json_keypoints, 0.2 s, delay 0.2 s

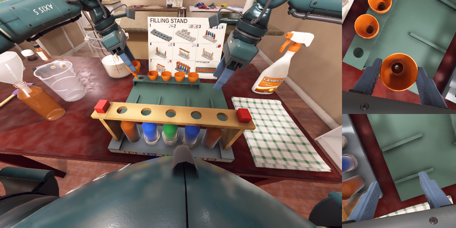R 446 -117 184, 4 22 -97, 99 -14 1, 63. L 541 199 174, 9 -34 -94, -97 -25 -1, 55. Base. Head 5 50. Camera 106 7 395, 64 6 -76, 9 -100 0
{"right": {"points": [441.4, -143.3, 301.0, 404.6, -111.2, 183.7, 487.3, -122.8, 184.3]}, "left": {"points": [530.2, 239.9, 286.0, 505.2, 189.8, 173.5, 577.6, 208.3, 173.9]}, "base": [0.0, 0.0, 0.000], "head": [0.087, 0.868]}

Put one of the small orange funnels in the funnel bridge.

{"right": {"points": [538.9, -122.2, 259.4, 508.6, -78.7, 144.0, 589.4, -99.4, 145.1]}, "left": {"points": [432.7, 223.7, 320.3, 402.5, 176.0, 208.5, 473.7, 185.9, 208.1]}, "base": [0.0, 0.1, 0.000]}
